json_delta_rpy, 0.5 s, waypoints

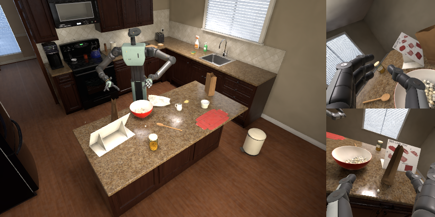R 614 -202 1180, 81 55 -23, 59 -73 35, 115, tips 0 -67 146, 23 103 129, 0 65 147, -23 102 129. L 716 191 1273, 98 -21 0, -16 -75 -64, 29, tips 0 24 144, 23 -23 146, 0 -22 146, -23 -22 146. Base. Camera 2543 367 2303, -81 1 -59, 1 100 0

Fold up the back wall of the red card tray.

{"right": {"position": {"x": 37.9, "y": 7.9, "z": -67.5}, "rotation": {"roll": -5.2, "pitch": 17.7, "yaw": -14.8}, "grip": 0.65, "thumb": {"thumb_x": 0.0, "thumb_y": 13.9, "thumb_z": -0.8}, "index": {"index_x": 0.0, "index_y": -0.2, "index_z": -0.1}, "middle": {"middle_x": 0.0, "middle_y": -21.0, "middle_z": -0.6}, "ring": {"ring_x": 0.0, "ring_y": -0.3, "ring_z": 0.4}}, "left": {"position": {"x": 0.2, "y": 0.3, "z": -0.2}, "thumb": {"thumb_x": 0.0, "thumb_y": 0.1, "thumb_z": -0.1}, "index": {"index_x": 0.0, "index_y": 0.1, "index_z": 0.1}, "middle": {"middle_x": 0.0, "middle_y": -0.1, "middle_z": -0.1}, "ring": {"ring_x": 0.0, "ring_y": -0.1, "ring_z": -0.1}}, "base": {"forward": 0.0, "left": -0.2, "turn_left": 0.0}}
